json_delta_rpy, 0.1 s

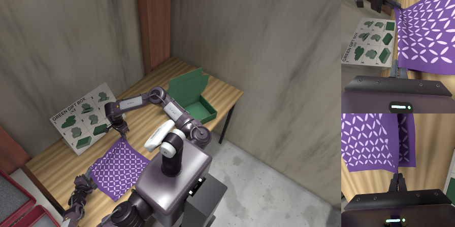R 552 -135 862, -16 0 -99, 99 0 -16, 2. L 531 159 854, 61 -71 -35, -50 0 -87, 2. Base. Camera -177 302 2073, 40 -50 -77, -77 -64 1

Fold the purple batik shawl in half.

{"right": {"position": {"x": 4.9, "y": 0.6, "z": -8.5}, "grip": 0.04}, "left": {"position": {"x": 5.5, "y": 0.9, "z": -5.5}, "rotation": {"roll": 0.1, "pitch": 1.8, "yaw": 0.0}, "grip": 0.00}}
